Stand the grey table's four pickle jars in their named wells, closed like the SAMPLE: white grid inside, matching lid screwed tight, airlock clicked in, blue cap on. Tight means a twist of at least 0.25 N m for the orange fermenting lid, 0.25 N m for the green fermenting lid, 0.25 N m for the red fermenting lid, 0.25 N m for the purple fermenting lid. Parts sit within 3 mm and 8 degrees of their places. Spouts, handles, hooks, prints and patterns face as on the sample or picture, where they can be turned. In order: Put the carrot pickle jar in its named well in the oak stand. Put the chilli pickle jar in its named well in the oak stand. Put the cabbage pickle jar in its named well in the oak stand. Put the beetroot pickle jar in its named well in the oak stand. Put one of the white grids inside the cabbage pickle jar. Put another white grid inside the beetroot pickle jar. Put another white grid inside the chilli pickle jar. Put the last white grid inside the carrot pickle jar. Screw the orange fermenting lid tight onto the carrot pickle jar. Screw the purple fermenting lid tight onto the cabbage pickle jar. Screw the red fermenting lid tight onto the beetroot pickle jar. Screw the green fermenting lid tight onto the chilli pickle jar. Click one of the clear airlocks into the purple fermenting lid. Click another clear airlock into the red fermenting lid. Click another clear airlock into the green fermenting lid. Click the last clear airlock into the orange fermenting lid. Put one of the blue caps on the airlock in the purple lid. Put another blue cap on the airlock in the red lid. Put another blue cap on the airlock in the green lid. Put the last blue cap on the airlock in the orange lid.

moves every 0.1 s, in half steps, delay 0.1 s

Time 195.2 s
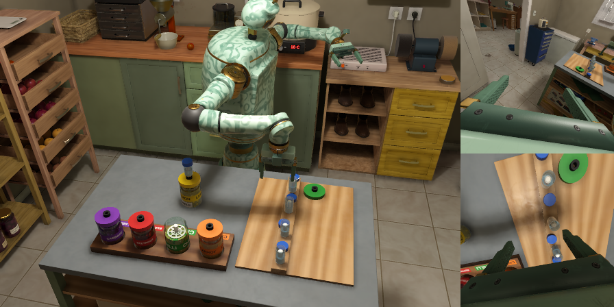C535 R536739546500600500599500488098e466686559 L638716737528534410405500470110e558701819

R553532534502462499500
R551536533502462499500
R549538535500462500500
R549540535500462500500
R550538536499462498500
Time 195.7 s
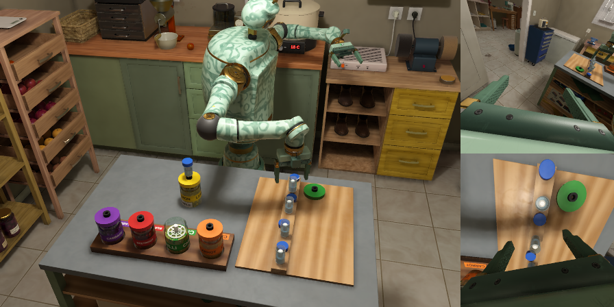C535 R550749555500600500597500523098e479693556 L638716737528534410405500470110e558701819

R549538535499464498500e552524497
R549538535500464500500e553522498
R549538535500462500500
R550540536502462499500
R549538535502462499500
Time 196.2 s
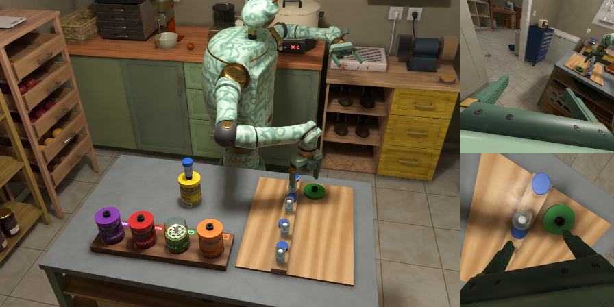C535 R565760565500600500582500557098e493700556 L638716737528534410405500470110e558701819

R548536533499464498500
R537530526499472498500
R526520520500480500500
R513508510500490500500
R503502503
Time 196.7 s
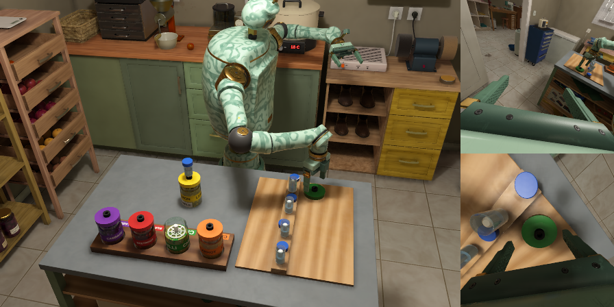C535 R574767571500600500567500574098e503706558 L638716737528534410405500470110e558701819

hold
hold
hold
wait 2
R500512500
R500524500502498499500
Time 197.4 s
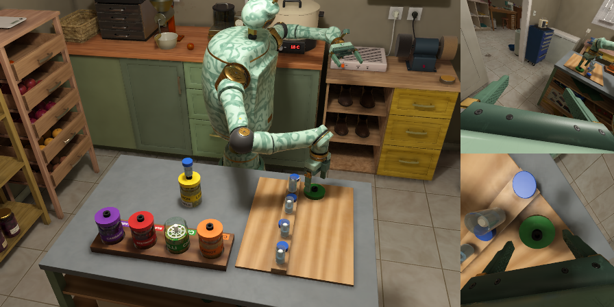C535 R574767571500600499567500574098e503706558 L638716737528534410405500470110e558701819

R499538498
R499542498
R500534500
R500520500
hold
